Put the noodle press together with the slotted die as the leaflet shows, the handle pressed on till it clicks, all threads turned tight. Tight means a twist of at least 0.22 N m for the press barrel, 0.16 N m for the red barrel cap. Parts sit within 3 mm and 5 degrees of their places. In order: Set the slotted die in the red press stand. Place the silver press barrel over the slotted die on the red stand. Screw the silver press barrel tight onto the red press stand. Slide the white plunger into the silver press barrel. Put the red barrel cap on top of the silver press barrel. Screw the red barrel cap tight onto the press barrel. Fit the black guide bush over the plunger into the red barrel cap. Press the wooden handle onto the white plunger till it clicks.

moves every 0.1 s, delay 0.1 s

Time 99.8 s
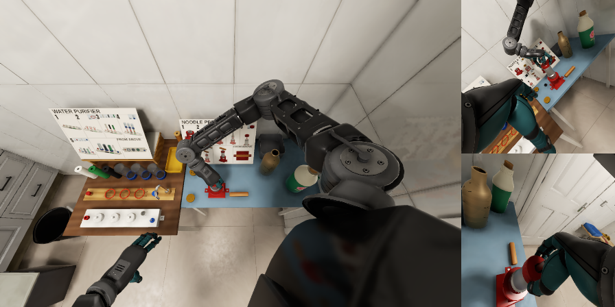C563 R483679305499600501570502429051t514514624i524579626m506580625r490543556e538594348 L437652231500600500473500404096t515512623i521394624m504394625r487393622e448615122 E440563

R500501499500557500500e546494509
R500501499500556500500
R500502499500555501500
R500502499500554501500
R500502500500547500500e529489501
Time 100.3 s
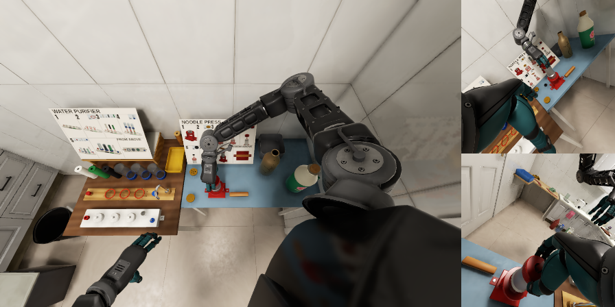C563 R483679305501600503476503403051t515513624i524579626m506579624r490543556e561591352 L437652231500600500473500404096t515512623i521394624m504394625r487393622e448615122 E440563

R500502500499538500500m500491499
R500502500500534500500
R501502499500533500500e520505496
R501502499500532500500e521513493
R500502499500532500500e520518491
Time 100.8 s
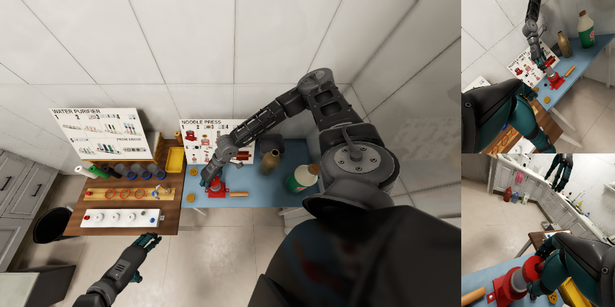C563 R483679305502600502419502442051t515513624i524579626m506579625r490543556e573589351 L437652231500600500473500404096t515512623i521394624m504394625r487393622e449615122 E440563

R500502499500533500500e517520490
R500502499500536500500
R500502500500539500500
R500502500500542500500
R500502500500548500500
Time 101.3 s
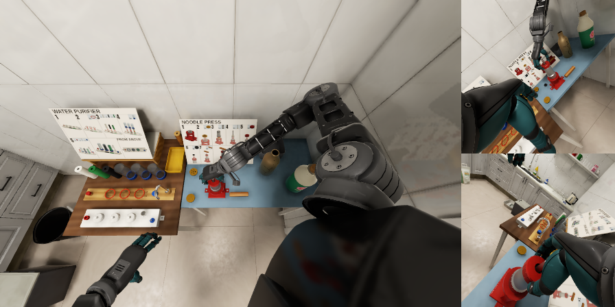C563 R483679305502600500400502500051t514513624i524579625m506580625r490543556e581598347 L437652231500600500473500404096t515512623i521394624m504394625r487393622e448615122 E440563

R500501500501552500500
R500501499501546500500t504522496
R500501499500534500500
R500501500500518500500
R500501499500507499500
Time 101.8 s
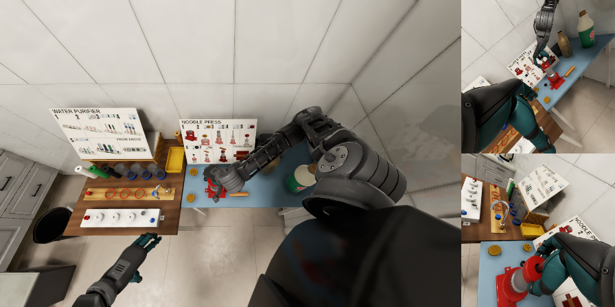C563 R483679305501600499429501570051t514514624i524579625m506580625r490543556e576615338 L437652231500600500473500404096t515512623i521394624m504394625r487393622e448615122 E440563

hold
hold
R500501499500502500500t502515498i499493499m500493499
R500501499500504500500t500504500i500498500m500498500
Rt500499500i500501500m500501500
